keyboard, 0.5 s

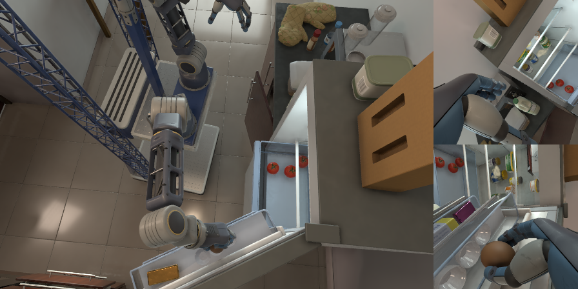R 0 727 -14, 6 90 -42, 94 9 32, 37, tips 12 14 104, 20 63 106, 5 64 106, -8 36 47. L 32 556 557, 0 100 0, -97 0 23, 81, tips 13 10 103, 18 -89 104, 3 -89 105, -11 -90 102. Camera 1413, 0 94 34, 100 0 0

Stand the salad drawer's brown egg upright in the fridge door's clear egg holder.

R> f19 s4 x14 thumb 2 0 0
